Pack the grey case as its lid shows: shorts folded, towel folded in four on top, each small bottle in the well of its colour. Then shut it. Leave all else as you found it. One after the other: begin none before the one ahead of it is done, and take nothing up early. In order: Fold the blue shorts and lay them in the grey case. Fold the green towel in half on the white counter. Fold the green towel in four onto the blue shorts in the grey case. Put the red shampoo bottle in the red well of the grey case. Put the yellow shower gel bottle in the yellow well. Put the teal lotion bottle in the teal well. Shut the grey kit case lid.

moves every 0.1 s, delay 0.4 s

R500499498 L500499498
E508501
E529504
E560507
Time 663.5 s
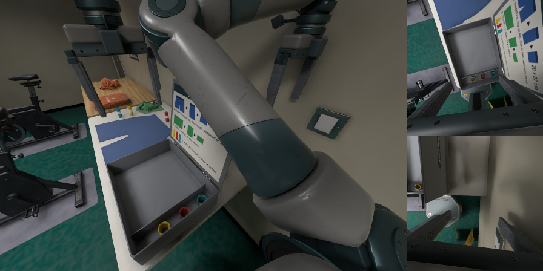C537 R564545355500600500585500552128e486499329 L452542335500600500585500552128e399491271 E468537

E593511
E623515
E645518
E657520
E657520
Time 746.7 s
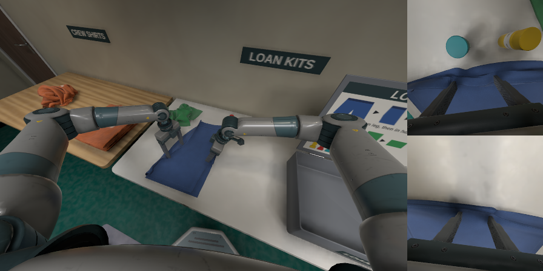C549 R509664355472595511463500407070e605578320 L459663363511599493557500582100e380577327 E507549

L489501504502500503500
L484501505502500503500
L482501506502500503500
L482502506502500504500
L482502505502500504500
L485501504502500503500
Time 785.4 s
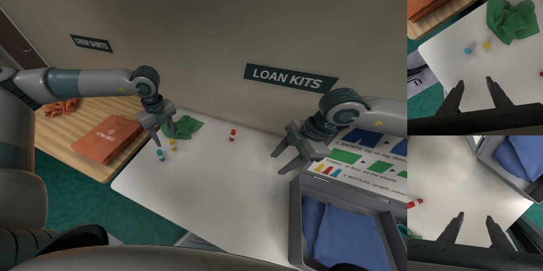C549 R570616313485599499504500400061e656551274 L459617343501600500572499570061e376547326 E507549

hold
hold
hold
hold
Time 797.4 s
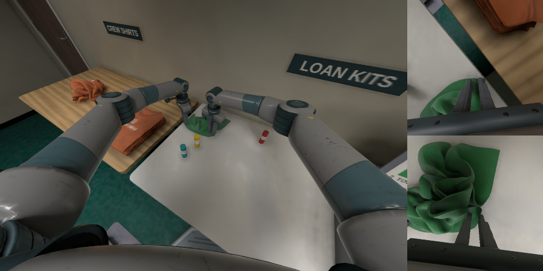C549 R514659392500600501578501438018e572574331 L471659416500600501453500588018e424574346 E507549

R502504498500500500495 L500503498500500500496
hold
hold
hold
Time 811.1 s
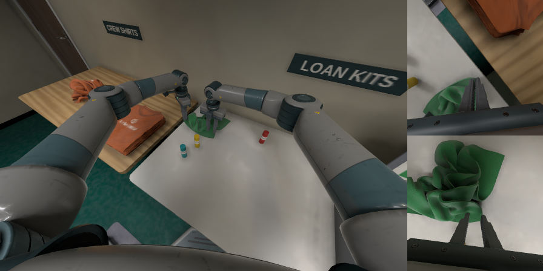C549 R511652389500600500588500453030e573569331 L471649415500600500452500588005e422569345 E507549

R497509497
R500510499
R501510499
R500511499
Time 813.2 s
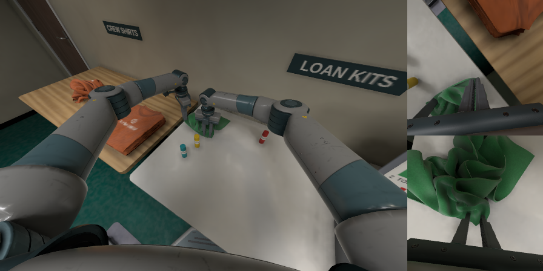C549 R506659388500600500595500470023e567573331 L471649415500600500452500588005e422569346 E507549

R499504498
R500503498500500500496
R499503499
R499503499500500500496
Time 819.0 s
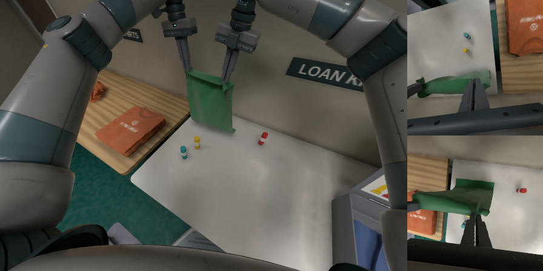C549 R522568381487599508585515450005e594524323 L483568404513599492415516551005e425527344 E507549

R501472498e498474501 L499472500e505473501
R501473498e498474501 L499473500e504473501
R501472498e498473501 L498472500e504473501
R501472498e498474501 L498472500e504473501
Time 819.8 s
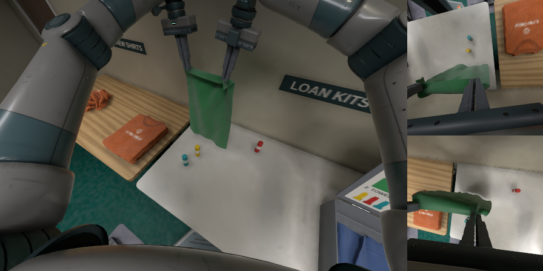C549 R522566381487599508585515450005e594523323 L483566404513599492415516551005e425526344 E507549

R502473499e498475501 L499473500e505474501
R501475499e498476502 L499475500e504475501
R501479498e499478502 L498478500e503477501
R501486498e499485502 L498485499e503484501
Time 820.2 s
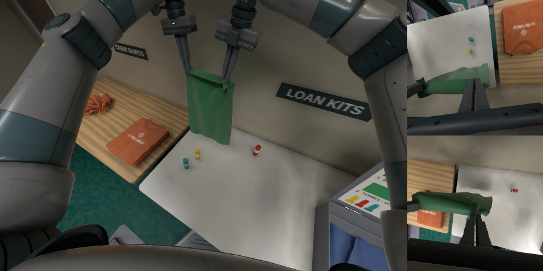C549 R522566381487599508585515450005e594523323 L483566404513599492415516551005e425526344 E507549

hold
hold
hold
hold
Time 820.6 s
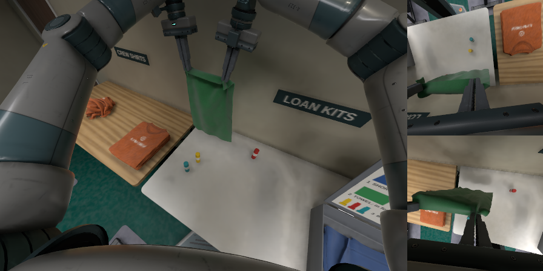C549 R522568381487599508585515450005e594524323 L483567404513599492415516551005e425527344 E507549

R501499498
hold
hold
hold
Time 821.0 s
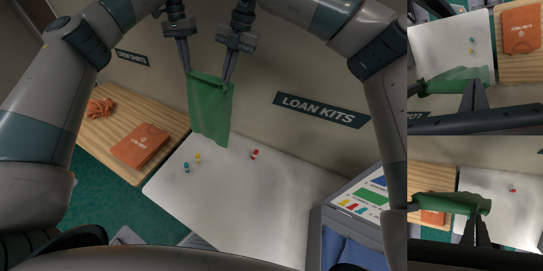C549 R522568381487599508585515450005e594524323 L483568404513599492415516551005e425527344 E507549

hold
hold
hold
hold
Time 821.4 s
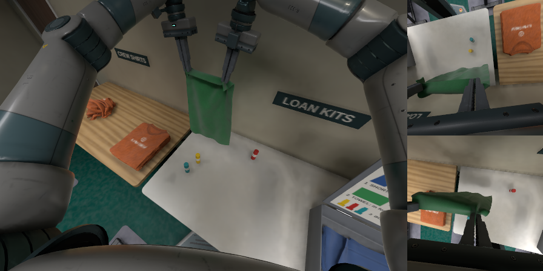C549 R522568381487599508585515450005e594524323 L483568404513599492415516551005e425527344 E507549

hold
hold
hold
hold
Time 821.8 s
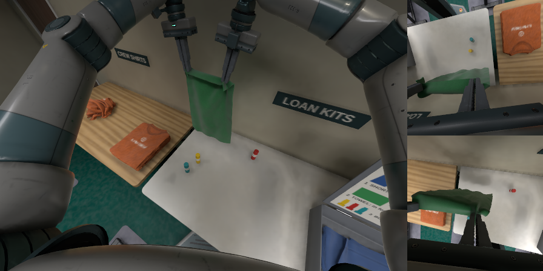C549 R522568381487599508585515450005e594524323 L483568404513599492415516551005e425527344 E507549

hold
hold
hold
hold
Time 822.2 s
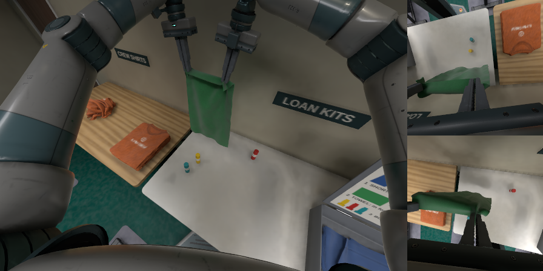C549 R522568381487599508585515450005e594524323 L483568404513599492415516551005e425527344 E507549

hold
hold
hold
hold
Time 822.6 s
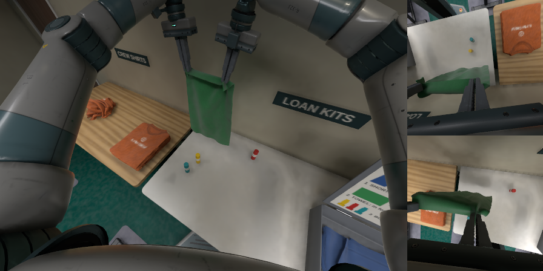C549 R522568381487599508585515450005e594524323 L483568404513599492415516551005e425527344 E507549

hold
hold
hold
hold
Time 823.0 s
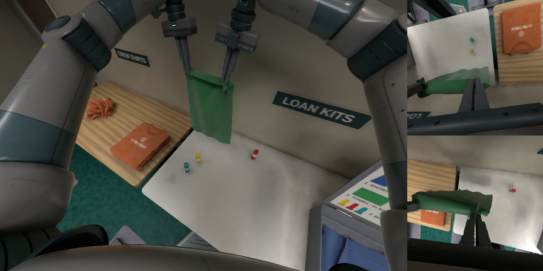C549 R522568381487599508585515450005e594524323 L483568404513599492415516551005e425527344 E507549

hold
hold
hold
hold
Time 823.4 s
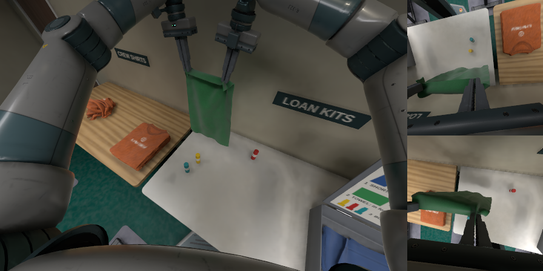C549 R522568381487599508585515450005e594524323 L483568404513599492415516551005e425527344 E507549

hold
hold
hold
hold
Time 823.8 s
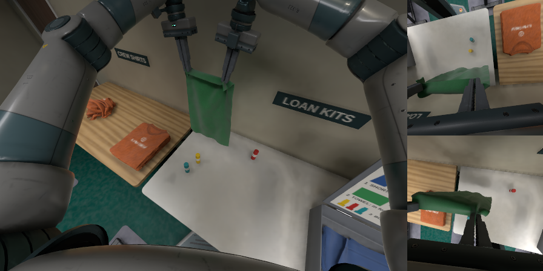C549 R522568381487599508585515450005e594524323 L483568404513599492415516551005e425527344 E507549

hold
hold
hold
hold
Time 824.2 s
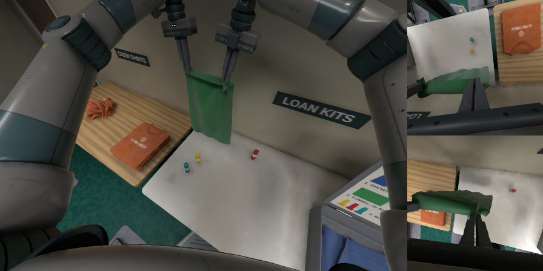C549 R522568381487599508585515450005e594524323 L483568404513599492415516551005e425527344 E507549

hold
hold
hold
hold
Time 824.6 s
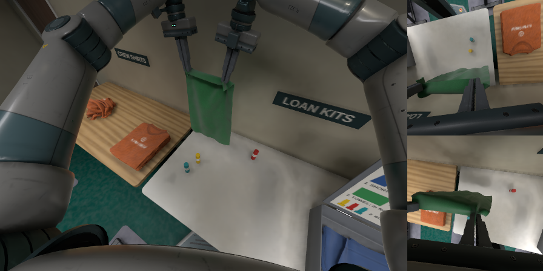C549 R522568381487599508585515450005e594524323 L483568404513599492415516551005e425527344 E507549

hold
hold
hold
hold
hold
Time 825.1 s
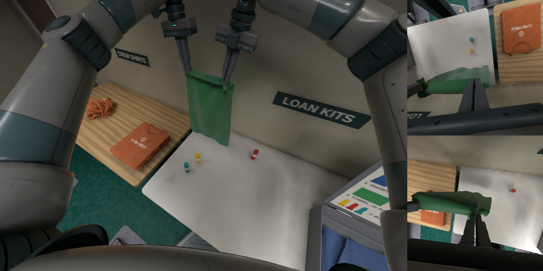C549 R522568381487599508585515450005e594524323 L483567404513599492415516551005e425527344 E507549

hold
hold
hold
hold
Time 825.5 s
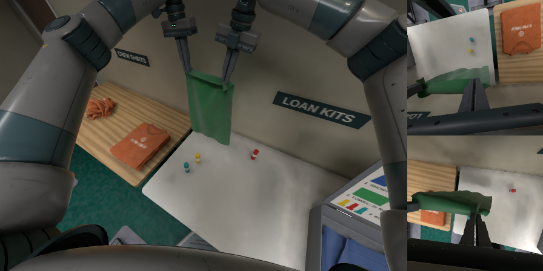C549 R522568381487599508585515450005e594524323 L483567404513599492415516551005e425527344 E507549

hold
B493495493
B481487480
B467478466
B459473458
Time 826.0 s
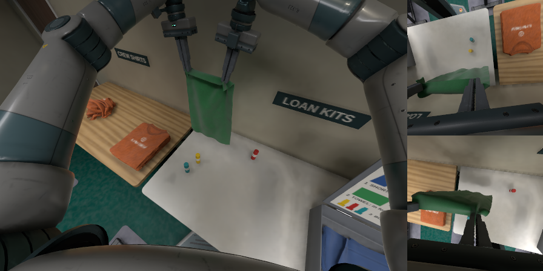C549 R522568381487599508585515450005e594524323 L483567404513599492415516551005e425527344 E507549

B458472456
B464476462
B476484475
B490493489
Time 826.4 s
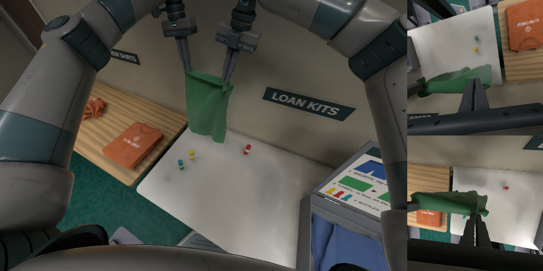C550 R523568379488599507585514450005e597523320 L484568403514599491415516550005e426526341 E507549

hold
hold
hold
hold
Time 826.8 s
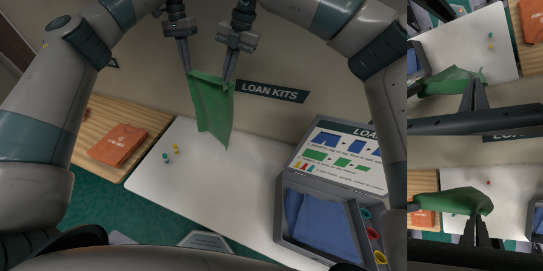C549 R521567382486599509585517450005e590524328 L482566405512599493415514551005e422527348 E507549

hold
hold
hold
hold
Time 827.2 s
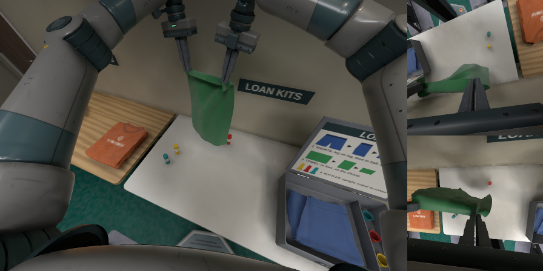C550 R522569381488599507585514450005e595524321 L483569404514599491415516550005e427527342 E507549

hold
hold
hold
R502498496500500500500 L501498495500500500500
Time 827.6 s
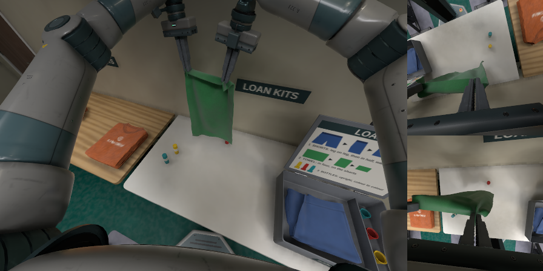C549 R522568381487599508585515450005e594524324 L483567404513599492415515550005e424527345 E507549

L501498496
hold
hold
hold
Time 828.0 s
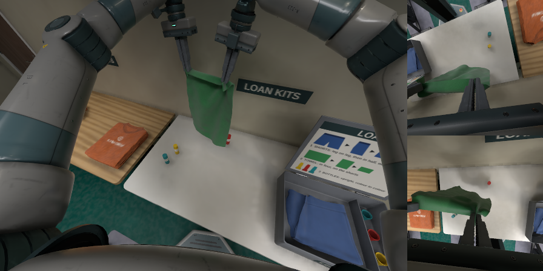C549 R522568381487599508585515450005e594524323 L483567404513599492415516550005e425527344 E507549

hold
R503499485500500500500 L501500485501499500500e491495498
R505499472500499500500 L503499471e479494495
R508499462 L504499460501498501500
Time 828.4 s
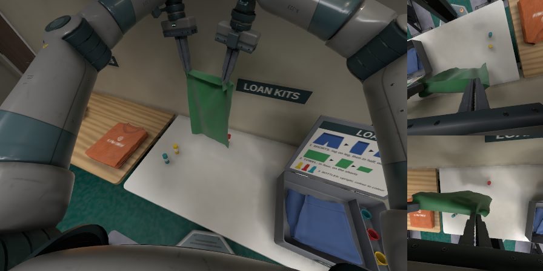C549 R521568381487599507585515450005e594524323 L483567404514599491415516550005e425527344 E507549

R508498459500498500500 L504498457500498500500
R508498459 L505500457499498500500
R508499461499498500500 L505500459499498500500
R509500461499498499500 L505501459499498500500
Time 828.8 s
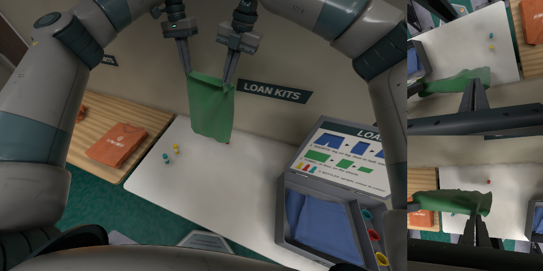C549 R523568374487599508586516451005e599524321 L484567397513599493414515549005e418525342 E507549

R509500461499498499500 L504500459500498500500
R508499460499498499500 L504499458500498500500
R508498459499498500500 L504499457500498500500
R508498459499498500500 L504499457499498500500
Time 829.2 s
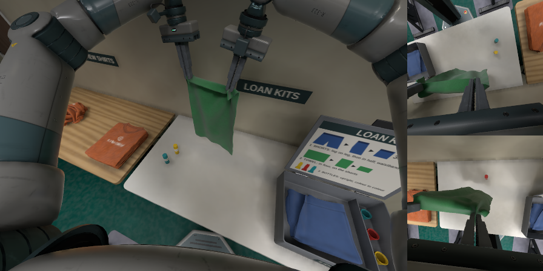C549 R525568362486599508587516453005e607524318 L486567383513599493413515547005e410525340 E507549

R509499460499498500500e517497489 L505499458499498500500
R508499461 L505499459499498500500
R508499461499498499500 L504500459500497501500
R508499460499498499500 L504500458
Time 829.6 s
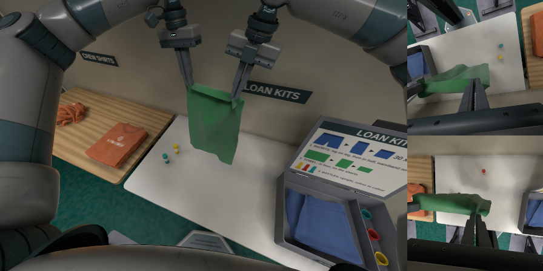C549 R527567349486599507588516456005e613524315 L487567369514599493412515545005e404525338 E507549

R508499460500497500500 L504500458500498500500
R508499459 L504499458500498500500
R509499460499498500500 L504499458499497500500e497492496
R508499460499498499500 L505499458
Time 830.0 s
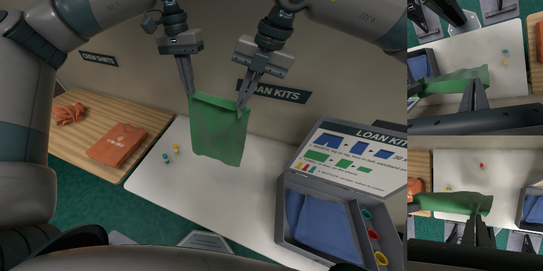C549 R530568336486599507589515458005e618522311 L489567355514599494411515542005e401524337 E507549

R508499460499498499500e511494489 L504500458500497501500
R508499460499498499500 L504500458
R508499460499498499500 L504499458500497500500
R508499460499497499500 L504499458
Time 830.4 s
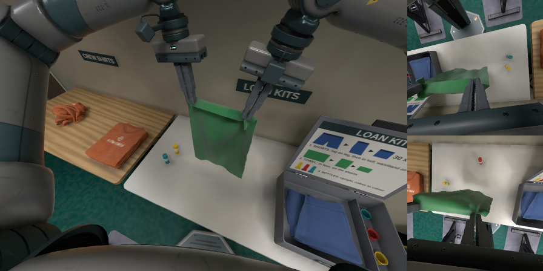C549 R532567324485599507590516460005e623522307 L491567342514599494410515540005e399521336 E507549

R508499462 L503500460499498500500
R506499472 L502500472
L500500485500499501500
hold
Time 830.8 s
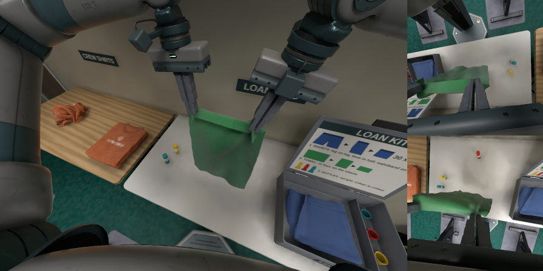C549 R534567311486599507591516462005e626519303 L492567328514599495409515538005e400517335 E507549

hold
hold
hold
R501500497 L499499498
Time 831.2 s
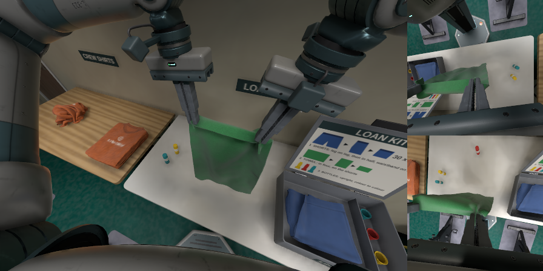C549 R536567304486599506592516463005e627518302 L493567321514599495408515537005e401516335 E507549

hold
R501501497 L499501499
R501506498e502506499 L499506500e500506500
R501514498e502514498 L498514500e500514500
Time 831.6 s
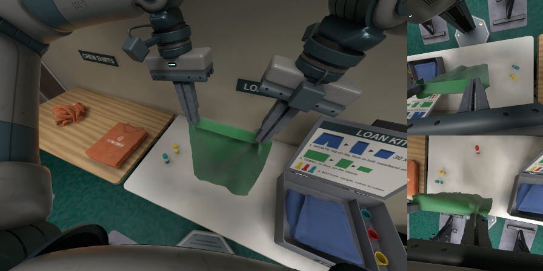C549 R536567304486599506592515463005e628518302 L493567321514599495408515537005e401515334 E507549

R501523498e502524499 L498523500e500523500
R501530498e501531501 L498530499e500530501
R501532498e501533501 L499533499e500532502
R501533498e501533501 L499533499e500532502
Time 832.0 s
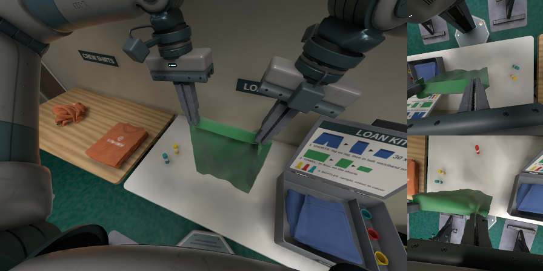C549 R536567304486599506592515463005e628518302 L493567321514599495408515537005e401515334 E507549

R501530498e501531501 L499530499e500530501
R501527498e501529500 L498528499e500529501
R501525498e501528500 L498526499e500528501
R501524498e500527500 L498525499e500527500
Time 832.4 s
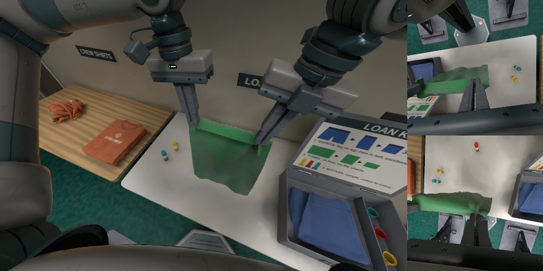C549 R536568304486599506592515463005e628518302 L493568321514599495408515537005e401516335 E507549

R500519498e500524499 L498520500e500524499
R500511499
hold
R501500498 L499500499
